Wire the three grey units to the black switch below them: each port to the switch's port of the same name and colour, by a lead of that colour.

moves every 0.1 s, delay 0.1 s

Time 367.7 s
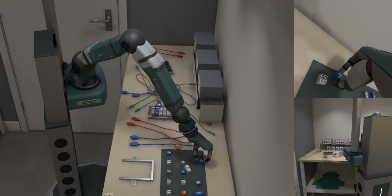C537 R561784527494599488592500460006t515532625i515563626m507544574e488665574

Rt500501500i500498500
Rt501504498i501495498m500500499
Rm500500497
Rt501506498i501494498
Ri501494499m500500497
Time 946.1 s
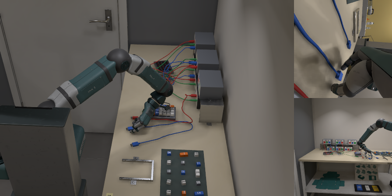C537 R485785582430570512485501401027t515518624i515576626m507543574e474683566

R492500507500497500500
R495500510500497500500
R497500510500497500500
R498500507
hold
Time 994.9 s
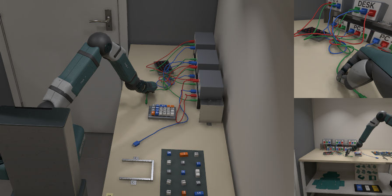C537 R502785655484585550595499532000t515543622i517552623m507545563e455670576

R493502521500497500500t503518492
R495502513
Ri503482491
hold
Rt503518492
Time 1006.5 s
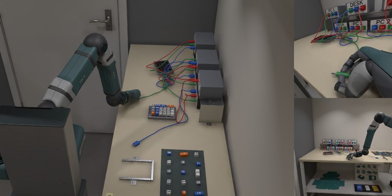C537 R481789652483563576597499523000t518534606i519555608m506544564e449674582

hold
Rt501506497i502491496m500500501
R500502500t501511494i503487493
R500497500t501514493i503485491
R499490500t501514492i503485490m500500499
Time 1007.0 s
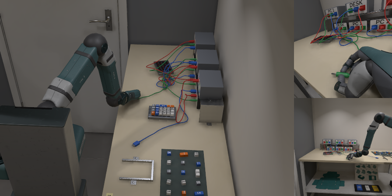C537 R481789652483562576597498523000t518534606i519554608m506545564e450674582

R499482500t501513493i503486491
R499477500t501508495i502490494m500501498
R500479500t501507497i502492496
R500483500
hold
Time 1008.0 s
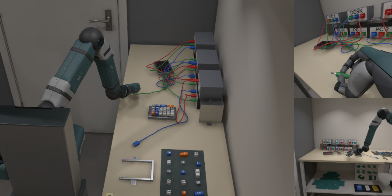C537 R481778652483562576597499523001t518534607i519554609m507546562e447665578

hold
hold
hold
R507494498501504504500
R515486495502508508500
R524477493503512513500
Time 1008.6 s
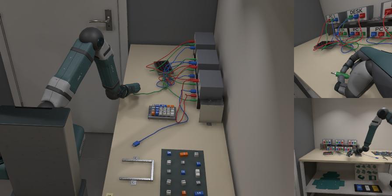C537 R482777652483561578598502520001t518534607i519554609m507545562e447663576

R530472490504515516500
R535469488505519519500t501508496i502491495
R537471485506521521500t501509495i502490494
R536476483507522522500t501511494i501489493
R534481481507523522500t501512493i500487491
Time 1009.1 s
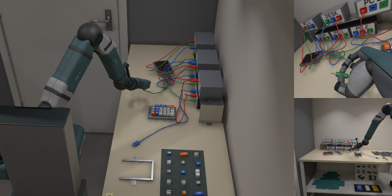C537 R496764647489550586595529495001t518534607i521554609m507546562e447655567

R533484480507523521500t501513492i500486490
R533485479507524521500t502515491i501485489
R533486479507525521500
R532486480507525520500
R531489479507525519500
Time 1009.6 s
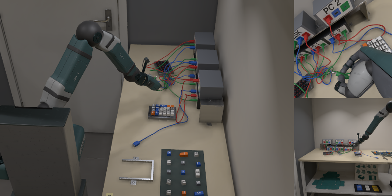C537 R514754638510538592568565466000t518534607i519554609m507545562e448649558

R531491478507526519500
R531494477507527519500
R532496477507527518500
R534499476507527516500
R537502476507526515500
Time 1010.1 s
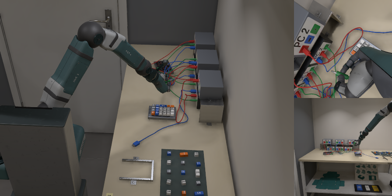C537 R532750625543534584519587455000t518534607i519554609m507545562e452649553

R540507479505522511500
R541510484503516507500
R536511490501510503500
R528508494500505501500
R515503498500502500500
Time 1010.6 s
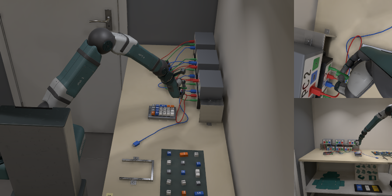C537 R550754617561537570493591459000t518534607i519554609m507545562e461655553

Rt501510494i503488492
R501499499t501506497i502492495
R500500499
Rt500506497
R502500500498498500500
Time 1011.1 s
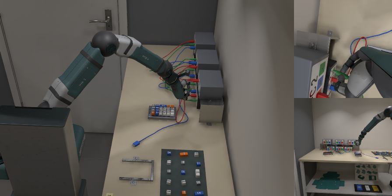C537 R554755616562537569492591459001t518534607i520554609m507545562e463657554

R504500499496496501500
R506500499495495501500
R506501499495495501500
R505500499495495501500
R505499498495495502500
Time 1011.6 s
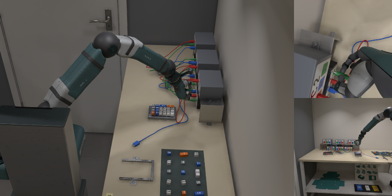C537 R556755616557542571494588453001t518534607i520554609m507545562e464659554

R506500498495495502500
R506500499496495501500
R504500499497497501500
hold
R500500500500500500500
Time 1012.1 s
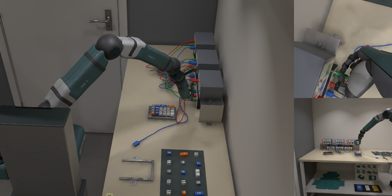C537 R558755615550549571495584446001t518534607i520554609m507545562e466661554

hold
R500500500
hold
hold
hold
R500499500
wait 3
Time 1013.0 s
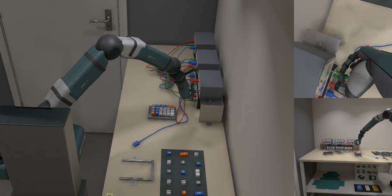C537 R558755615550549571495584446001t518534607i520554609m507545562e466661554

R501500500
R503500499
R504501499
R503501500t501507497
R503500500
R503500500500501500500
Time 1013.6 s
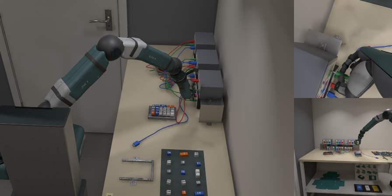C537 R560755615550549571495584446001t518534607i520554609m507545562e467662554

R504500499
R504500500
R503499500t502508496i500491495
Rt503509495i501490493
Rt503511494i502489493
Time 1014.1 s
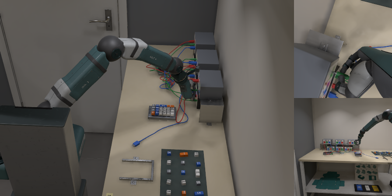C537 R561755615551549571495584446001t518534607i519554609m507545562e468663554

Rt503512494i503488492
Rt502513493i503487491
Rt502515492i503485490
hold
Rt503517490i504484488
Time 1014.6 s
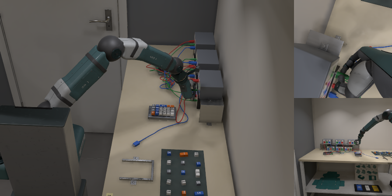C537 R561755615551549571495584446001t518534607i519554609m507545562e468663554

Rt503521487i504480485
Ri505480484
R503500500i505480484
R505500500t504521486
R507500499500501500500
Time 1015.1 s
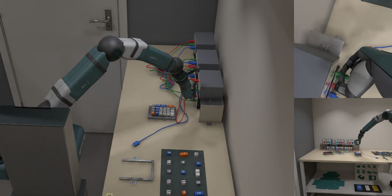C537 R562755615551549571495584446000t518534607i519554609m507545562e468663554

R507501499
hold
hold
hold
R507500499
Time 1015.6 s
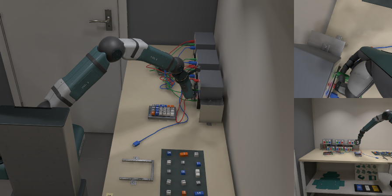C537 R562755615551549571495584446000t517534607i519554609m507545562e469664554

R509500498500501500500
R511501498
R511501498t504520487
R509501498
hold
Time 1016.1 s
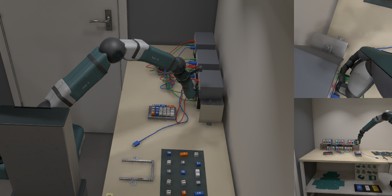C537 R565755615552549570495584446000t515535607i519554609m507545562e470665554

R504501499
hold
hold
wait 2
R501501499t504516490i504484488
R499500499t501506497i501494496
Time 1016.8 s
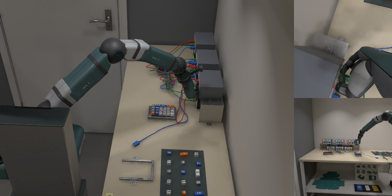C537 R565755615552549570495584446000t516535607i519554609m507545562e470665554

Rt500499500i500501500
R499500499t500497500i500503500
Rt500494501i499505500
R499501501t500490501i498512499m500499505
R499500502t501493500i499510499m500499506
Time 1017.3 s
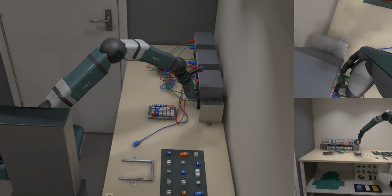C537 R565755614552549570494584446007t516530608i518558609m507545562e470664554

Rt502500499i500506499m500500506
R500500501500500500500i500501499m500500506
R500500500m500499505
R499500499t500502499m500499504
R493500500500499500500m500499503
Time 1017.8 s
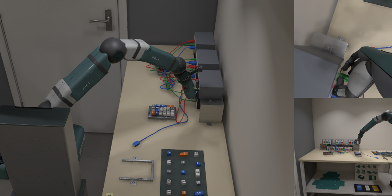C537 R565755615552549570494584446012t518528607i517565608m507544572e470665554

R487500502
R483500504500498500500
R483501504500498500500
R489501502
hold
